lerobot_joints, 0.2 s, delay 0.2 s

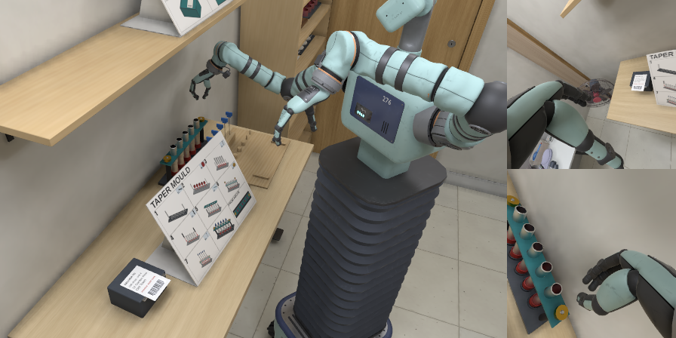R joints -3 45 45 96 75 -103 27, 317 -645 243, -1 0 -100, 90 -43 -1, 13, tips 13 29 103, 19 55 104, 5 53 104. L joints 123 64 -86 108 122 -96 100, 439 113 551, 0 0 -100, -100 0 0, 81, tips 13 10 103, 18 -89 104, 3 -90 105. Torso joints 430. Base. Camera 949 743 1067, -43 -67 -61, -86 51 5
{"right_j1.pos": -3.1, "right_j2.pos": 44.6, "right_j3.pos": 44.8, "right_j4.pos": 95.6, "right_j5.pos": 74.5, "right_j6.pos": -102.8, "right_j7.pos": 26.9, "right_grip.pos": 16, "right_thumb_x.pos": 13.4, "right_thumb_y.pos": 28.9, "right_thumb_z.pos": 103.0, "right_index_x.pos": 19.2, "right_index_y.pos": 54.9, "right_index_z.pos": 104.4, "right_middle_x.pos": 5.1, "right_middle_y.pos": 53.5, "right_middle_z.pos": 104.2, "left_j1.pos": 122.8, "left_j2.pos": 63.9, "left_j3.pos": -85.6, "left_j4.pos": 108.4, "left_j5.pos": 121.9, "left_j6.pos": -95.5, "left_j7.pos": 100.4, "left_grip.pos": 100, "left_thumb_x.pos": 12.7, "left_thumb_y.pos": 10.3, "left_thumb_z.pos": 103.3, "left_index_x.pos": 17.8, "left_index_y.pos": -89.0, "left_index_z.pos": 104.3, "left_middle_x.pos": 3.4, "left_middle_y.pos": -89.5, "left_middle_z.pos": 105.2, "t1.pos": 429.8, "forward.pos": 0.0, "left.pos": 0.0, "turn_left.pos": 0.0}

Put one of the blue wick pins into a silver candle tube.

{"right_j1.pos": -2.7, "right_j2.pos": 47.9, "right_j3.pos": 43.5, "right_j4.pos": 99.2, "right_j5.pos": 89.5, "right_j6.pos": -109.6, "right_j7.pos": 22.1, "right_grip.pos": 28, "right_thumb_x.pos": 12.3, "right_thumb_y.pos": 21.2, "right_thumb_z.pos": 104.9, "right_index_x.pos": 19.5, "right_index_y.pos": 57.5, "right_index_z.pos": 105.5, "right_middle_x.pos": 5.1, "right_middle_y.pos": 56.9, "right_middle_z.pos": 105.1, "left_j1.pos": 122.8, "left_j2.pos": 63.9, "left_j3.pos": -85.6, "left_j4.pos": 108.4, "left_j5.pos": 121.9, "left_j6.pos": -95.5, "left_j7.pos": 100.4, "left_grip.pos": 100, "left_thumb_x.pos": 12.7, "left_thumb_y.pos": 10.3, "left_thumb_z.pos": 103.3, "left_index_x.pos": 17.8, "left_index_y.pos": -89.0, "left_index_z.pos": 104.3, "left_middle_x.pos": 3.4, "left_middle_y.pos": -89.5, "left_middle_z.pos": 105.2, "t1.pos": 429.5, "forward.pos": 0.0, "left.pos": 0.0, "turn_left.pos": 0.0}
